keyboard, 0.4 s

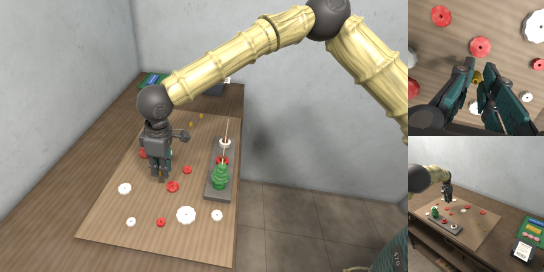R -104 513 457, -1 100 0, -16 0 -99, 16. Camera 607, 3 64 77, 100 -5 0

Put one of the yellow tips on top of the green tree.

> d69 r54 s2 x7
